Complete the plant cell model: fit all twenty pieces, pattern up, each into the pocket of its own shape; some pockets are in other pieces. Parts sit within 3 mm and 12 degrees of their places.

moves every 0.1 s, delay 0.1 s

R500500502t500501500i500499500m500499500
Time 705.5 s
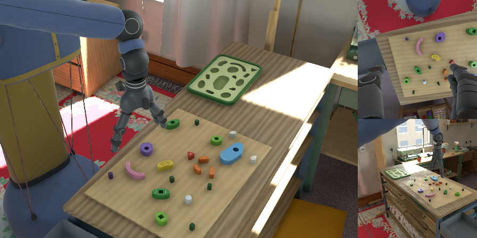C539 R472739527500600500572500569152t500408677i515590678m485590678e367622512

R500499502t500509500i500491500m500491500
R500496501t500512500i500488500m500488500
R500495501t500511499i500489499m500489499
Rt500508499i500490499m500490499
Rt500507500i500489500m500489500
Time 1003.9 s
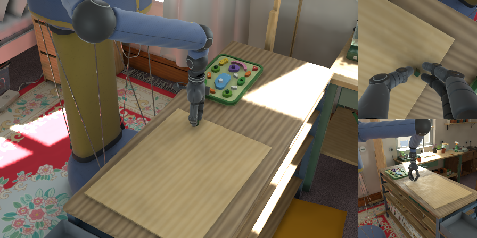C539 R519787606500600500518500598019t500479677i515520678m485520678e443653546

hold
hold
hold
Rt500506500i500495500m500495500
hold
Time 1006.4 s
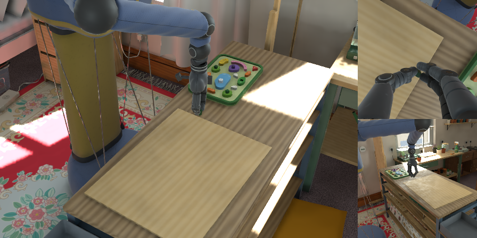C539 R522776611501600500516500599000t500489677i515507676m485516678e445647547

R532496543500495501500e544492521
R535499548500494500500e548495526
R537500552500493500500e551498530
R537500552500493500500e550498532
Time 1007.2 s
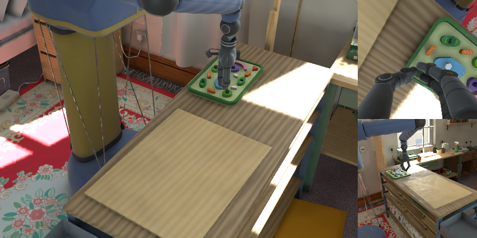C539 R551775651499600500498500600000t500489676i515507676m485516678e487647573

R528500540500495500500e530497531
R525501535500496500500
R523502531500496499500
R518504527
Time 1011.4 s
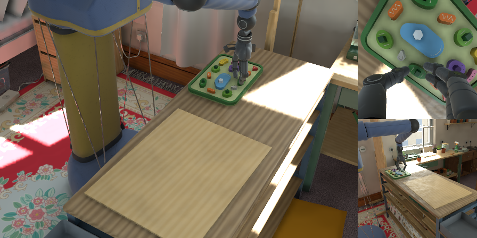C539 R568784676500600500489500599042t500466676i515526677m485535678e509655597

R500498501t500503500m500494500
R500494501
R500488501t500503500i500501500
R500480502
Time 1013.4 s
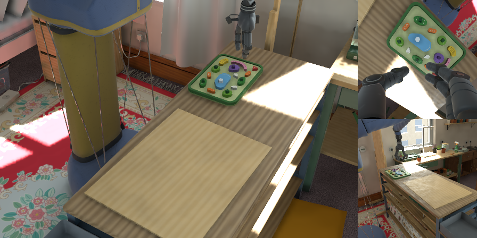C539 R569751676500600500489500599040t500468676i515530678m485531678e505628598

hold
hold
hold
hold
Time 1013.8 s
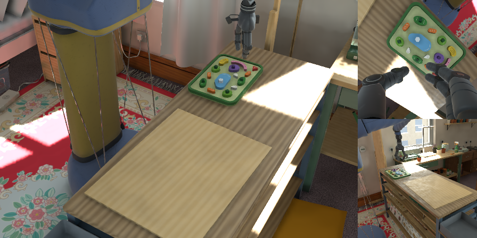C539 R569751676500600500489500599040t500468676i515530678m485531678e505628598

done
